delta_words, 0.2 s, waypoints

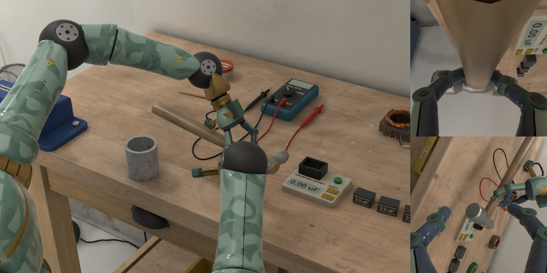R 19 653 910, -10 63 77, -13 -78 62, 48, tips 0 -29 97, 0 30 97. L 57 700 1033, 45 78 -43, 70 -1 72, 17, tips 0 14 95, 0 -14 96. Camera 1691, -2 54 84, 100 3 0

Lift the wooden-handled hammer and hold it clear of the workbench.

R right 8 down 14 away 29 tipaway 26 tipleft 4 close 1t500500500i500500501 L left 59 up 21 away 15 tipnear 3 cw 10 close 15t500471478i500538465
